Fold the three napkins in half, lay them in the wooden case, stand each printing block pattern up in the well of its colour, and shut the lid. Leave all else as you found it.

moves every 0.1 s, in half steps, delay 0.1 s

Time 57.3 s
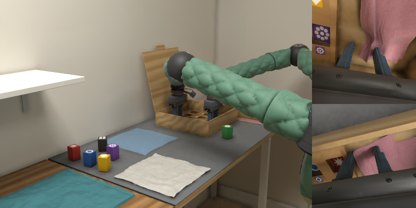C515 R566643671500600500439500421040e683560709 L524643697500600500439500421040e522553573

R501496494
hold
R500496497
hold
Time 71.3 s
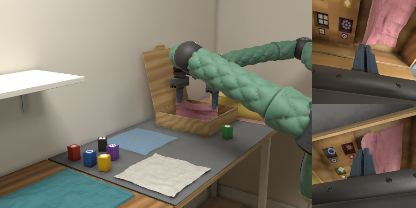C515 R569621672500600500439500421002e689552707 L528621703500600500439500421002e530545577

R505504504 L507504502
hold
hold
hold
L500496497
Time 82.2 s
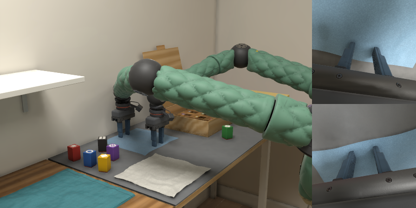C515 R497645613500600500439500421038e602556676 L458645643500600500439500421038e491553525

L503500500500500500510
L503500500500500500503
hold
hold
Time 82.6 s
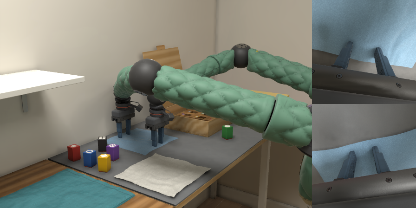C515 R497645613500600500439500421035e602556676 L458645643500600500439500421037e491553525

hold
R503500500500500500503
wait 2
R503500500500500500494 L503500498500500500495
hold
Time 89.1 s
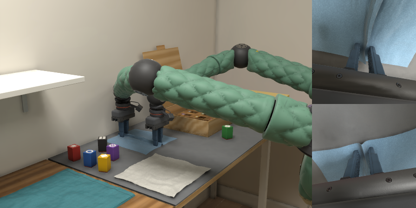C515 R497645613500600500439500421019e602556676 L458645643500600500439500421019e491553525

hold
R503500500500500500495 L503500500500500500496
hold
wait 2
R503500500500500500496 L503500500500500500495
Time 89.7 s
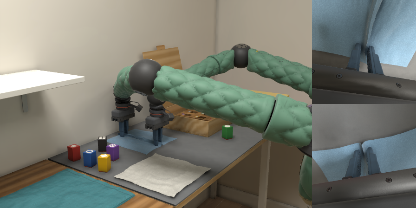C515 R497645613500600500439500421014e602556676 L458645643500600500439500420015e491553525

hold
hold
hold
R503500500500500500495 L504502499500500500495
R503500500500500500495 L504502499500500500495
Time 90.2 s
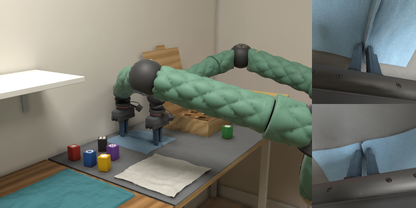C515 R497645613500600500439500421002e602556676 L458645643500600500439500420002e491553525

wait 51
R503502500
hold
hold
R503492500 L502492499
R503480500 L502482499
R503466500 L503468500e507498515
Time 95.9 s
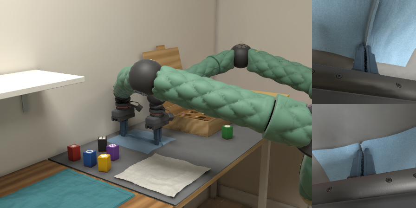C515 R497645613500600500439500421002e602556676 L458645643500600500439500420002e491553525

R503456500 L504456499
R503452500 L504450499
R503454500 L504452499
R503454500 L503452500
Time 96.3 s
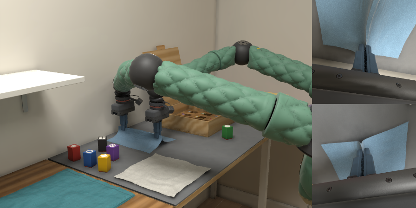C515 R497636613500600500439500421002e603552676 L458636643500600500439500420002e492549524

R504450499e501484494 L503452500
R506446498 L506448498
R508444497 L508444497
R510444497 L509442496e508488514
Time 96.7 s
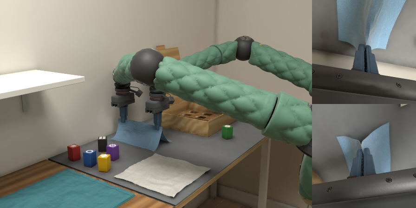C515 R497626613500600500439500421002e605547675 L459626643500600500439500420002e493545523

R513444497 L513444497
R523442500 L524438502
R536438505 L538438506
R557436515e543474520 L555436516
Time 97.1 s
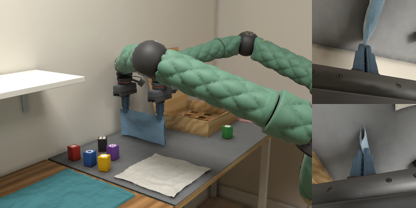C515 R502613613500600500439500421002e610540677 L463613643500600500439500421002e495537521

R571436524 L570434522
R576440530 L579442530e524478537
R576452533 L577450534e526482543
R572464538 L572464538e523492550
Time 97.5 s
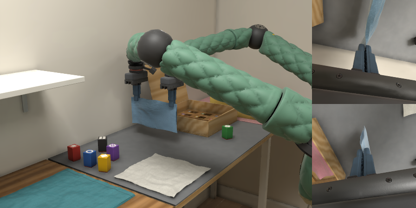C515 R515602618500600500439500421002e621534682 L476602648500600500439500421002e499531522

R568472543 L568472543e524498555
R569476548 L569478548e525502562
R572480551 L572480551e527506565
R566484553 L565484551e527510565
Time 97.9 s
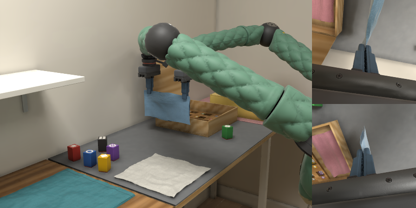C515 R531597629500600500439500421002e641532691 L492597659500600500439500420002e506525533

R556488550 L559488551e525514566
R544498544 L545496546e523520563
R537504542 L537504542e521524560
R533510540 L532510538e519528558
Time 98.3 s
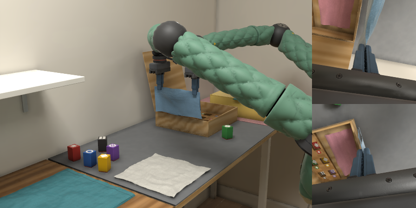C515 R542596639500600500439500421002e654534696 L503596669500600500439500420002e511526543

R530510535 L530510535
R523510527 L523510527
R517508519 L517508519
R510506507 L508504507
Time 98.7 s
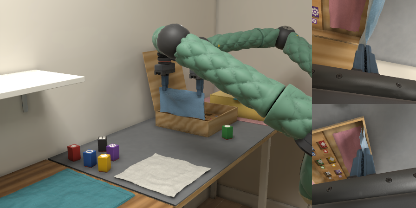C515 R547599646500600500439500421002e661537699 L508599676500600500439500420002e514528549

hold
hold
R500496497
hold
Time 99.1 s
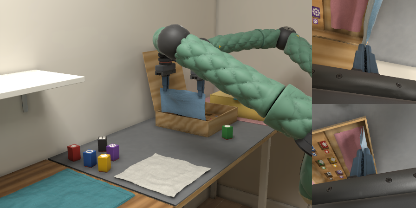C515 R547599646500600500439500421002e661538700 L508599676500600500439500420002e514528550

hold
R499496496
L499496496
hold
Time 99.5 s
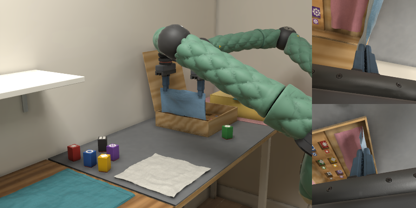C515 R547599647500600500439500421002e661538700 L508599677500600500439500420002e514528550

hold
hold
hold
hold
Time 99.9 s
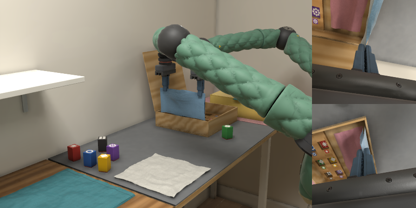C515 R547599647500600500439500421002e661538700 L508599676500600500439500420002e514528550

hold
hold
hold
hold
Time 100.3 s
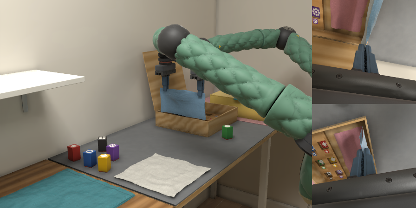C515 R547599646500600500439500421002e661538700 L508599676500600500439500420002e514528549

hold
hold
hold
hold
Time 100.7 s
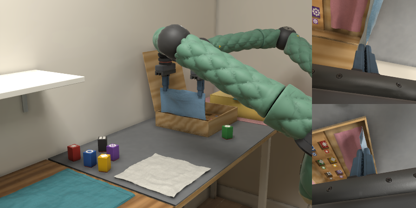C515 R547599646500600500439500421002e661538700 L508599676500600500439500420002e514528549

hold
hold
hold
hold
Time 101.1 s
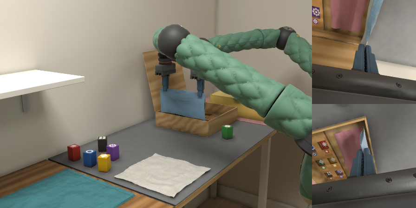C515 R547599646500600500439500421002e661538700 L508599676500600500439500420002e514528549

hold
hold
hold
R500516497 L502516496
R502538499 L503538498
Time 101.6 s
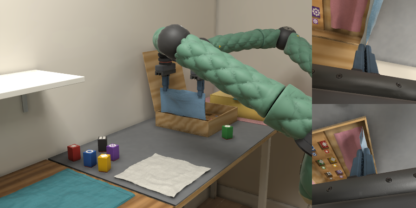C515 R547599646500600500439500421002e661538700 L508599676500600500439500420002e514528549

R502552499e489528509 L502554499
R503552500e490526507 L501552502
R504542502e493526508 L504540502498500501500
R507530502500500503500e500526510 L507530502
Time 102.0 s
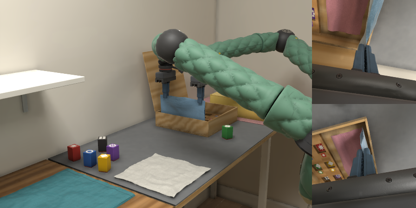C515 R547609647500600500439500421002e660541701 L508609677500600500439500420002e513533551

R509522506496500505500e509526511 L510524507497500502500
R510524510495500504500 L510522510496500505500
R515530519494500505500 L516526518495500506500
R520532523492500506500 L518530524492500506500e532532561
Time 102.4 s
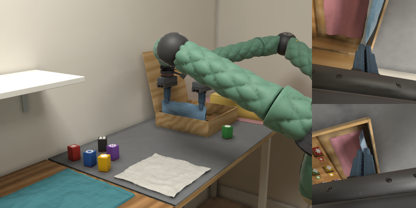C515 R549616649498600497439497421002e665547704 L510616679497600497439496421002e515536556

R525532529490500507500 L526536531490500507500e542536571
R527532532490500507500 L527534532490500507500
R526530531490500507500 L525530526490500507500
R522526526492500506500 L521526524492500506500
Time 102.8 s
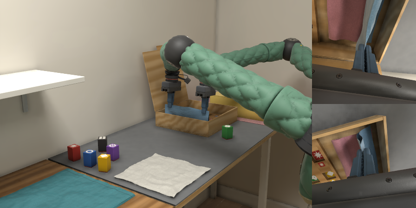C515 R554623655493599491439489421002e673553707 L515623685493599491440489421002e521539565

R519524521494500505500 L520522523495500506500
R519522521494500505500e528526507 L519524521496500505500
R519522521495500504500 L517522519496500505500
R519522521495500504500 L520522520494500505500
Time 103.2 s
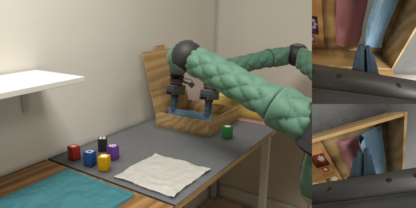C515 R558629661489598486440482422002e682559709 L519629691489598486440483422002e527543574

R519524521494500505500 L519522521494500505500
R517524519494500505500 L519524521494500505500e533560550
R516522518494500505500 L516524518494500505500e527566542
R514520515495500504500 L513518513495500504500e524560537
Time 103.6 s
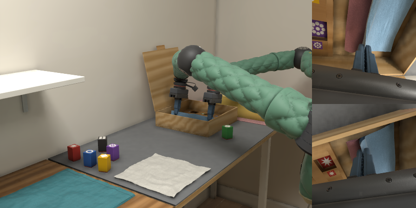C515 R562634666486597482441477423002e690564710 L523635696486597482441477423002e533550582

R511516511 L510516510
R509510508 L509510508
R506506505 L506506505
R504504502 L504504502
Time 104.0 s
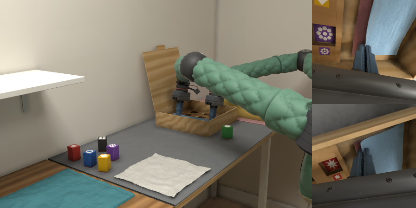C515 R564639669484597479441474424002e694568710 L525639699485597479441474423002e536556586

hold
R502498499 L502498499
hold
hold
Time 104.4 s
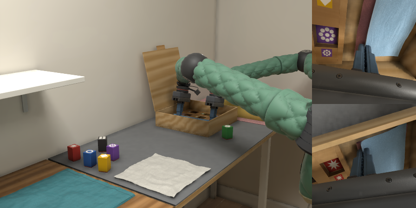C515 R565639669484597479441474424002e694568710 L525640700485597479441474423002e536556586

R502496499500500500510 L502496496500500500510
R503498500 L504496499
R505498504501500502516 L505496504500500500508
R506496505 L506496505
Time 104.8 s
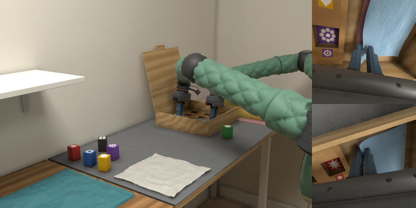C515 R565640670484597479441474424018e695568710 L526640700485597479441474423018e537557587

R506496505500500500504 L505496504501500502504
R505494504 L505494504
R505494504 L505494504500500500503
R506492505 L506492505
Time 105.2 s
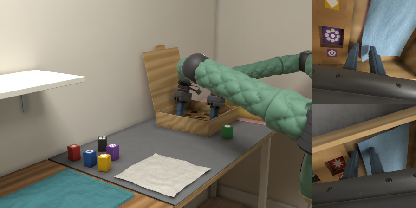C515 R566639672484597479441474424022e697569710 L527639702484597479441474423025e538557588

R508490507502500499505 L508490507502500499500
R508486507 L509488506
R506482505503500498503 L507484502503500498506
R502476499505500496500 L502476496505500496500
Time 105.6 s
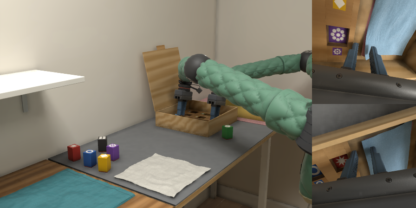C515 R568638673485597480441475423030e698568710 L529638703485597480441475423031e539557589

R496468491508500494504 L496466491506500495503
R491460484510500493500e466476498 L489460486510500493500
R487456480511500491500e456466496 L487456480513500490500
R482452473514500489500 L481452472514500489500
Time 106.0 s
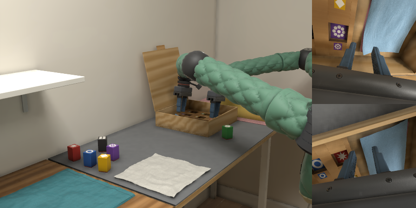C515 R567632672488598485440481422034e695564710 L528632702488598484440480422034e536554585

R477450467517500487503 L477448467517500487503
R477454467517500487500 L476454465517500487500
R480462470516500488500 L480462470516500488500
R488476481 L489476483510500493500e483502485
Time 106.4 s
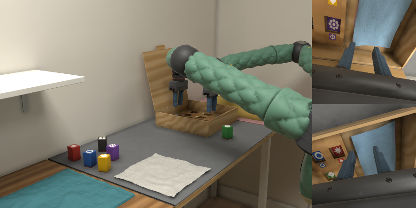C515 R563623667497600496439495421037e683555708 L523623697497600496439495421037e524547572

R497490492503500498500 Le501512504
R503496500 L504496499
hold
hold
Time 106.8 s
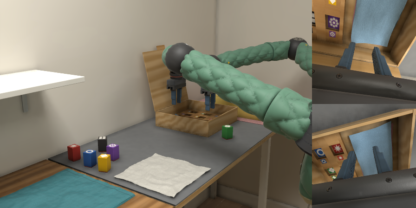C515 R561620665500600500439500421037e679552707 L522620695500600500439500421037e521545569

hold
R498496494 L498496494
R498496494 L498496494
hold
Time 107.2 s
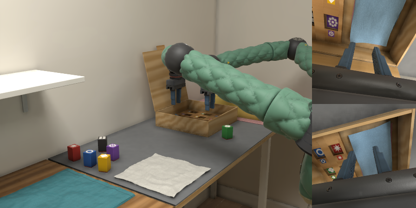C515 R561620664500600500439500421037e678552707 L521620694500600500439500421037e520545568

hold
R495492476 L496492475
R488486454e465488494 L488486451
R479480430e449482489 L478478429
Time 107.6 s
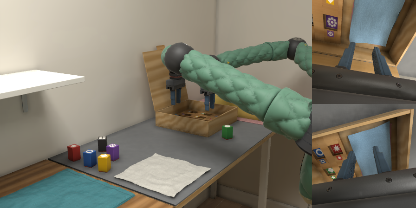C515 R560620663500600500439500421037e677551707 L521620693500600500439500421037e519544566

R476476415e440482488 L476476415
R474478404e429482484 L473476405
R472480401e424480480 L472480401
R472484401e423484478 L472484401
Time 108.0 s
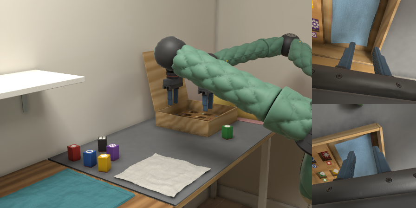C515 R555616647500600500439500421037e666545703 L516616676500600500439500421037e510537551

R473488402e421486475 L472488401
R474494404e422488474 L473492405e467492427
R475496405e421490472 L474496407e470496428
R475496405e420490468 L475496405e468500426
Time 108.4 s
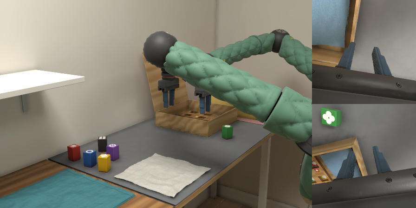C515 R549614627500600500439500421037e651540698 L510614656500600500439500421037e502532532

R474498404e416490463 L473496402e469502420
R473498402e416492459 L472498401e472506421
R472498398e413494456 L471498399e474506417
R472498398e414496453 L473498399e476508415
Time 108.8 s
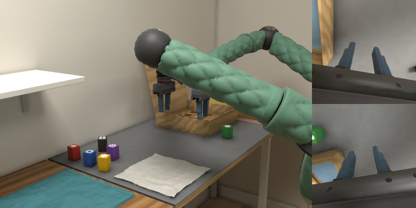C515 R544614607500600500439500421037e635536690 L504614636500600500439500421037e496530513

R473498399e414496447 L473498399e480510415
R474500404e419498446 L473498402e484514417
R475500401e419500444 L473498402e485514415
R476498403e422500441 L475498405e487516417
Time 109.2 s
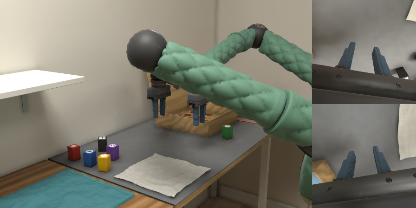C515 R537614583500600500439501421037e614532676 L497614613500600501439500421037e492530487

R477500407e427502440 L477500407e491518419
R477500414e433504443 L476500413e494518424
R480500417 L477500417e496520425
R478500419 L478498419e497522427
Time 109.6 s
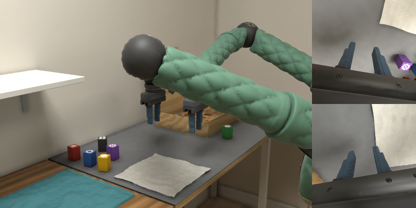C515 R532615566500600500439501421037e603531666 L492615596500600501439501421037e491532472

R480500422 L479500423e499522433
R481502426 L478502426e500524437
R480508427 L480506427e501528436
R480514427 L478512426e503530435
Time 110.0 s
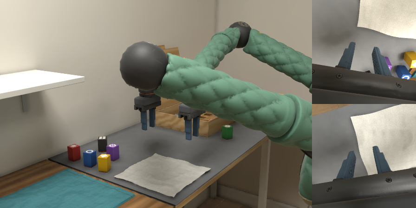C515 R527615550500600500439500421037e592530653 L487616579500600500439500421037e492535456

R481518429500498500500 L478518429500498500500e504532439
R482520433 L479520433
R485520441498498501500 L482520441498498501500
R488516454500498503500 L486516455e498542461
